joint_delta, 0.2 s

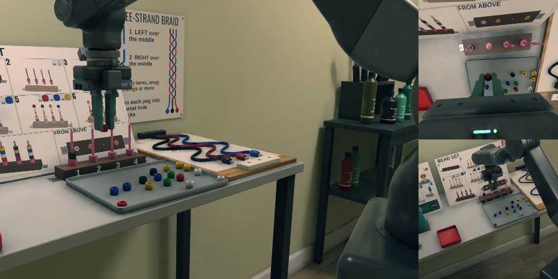R joints 0 54 58 0 69 16, 696 -63 121, 0 0 -100, -27 -96 0, 16. Torso joints 472. Camera 96 579 272, 47 -86 -20, -88 -48 3

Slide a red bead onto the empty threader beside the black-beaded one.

R513539392500567487497
